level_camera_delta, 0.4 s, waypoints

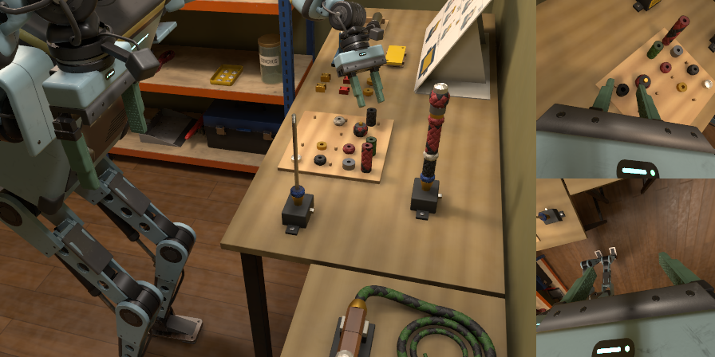R -217 373 546, 0 100 0, -29 0 -96, 110. L 201 664 1123, 21 76 -61, -94 0 -33, 40. Base. Camera 741, -4 62 78, 100 7 0

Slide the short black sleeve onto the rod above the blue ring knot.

R500500500 L502536500
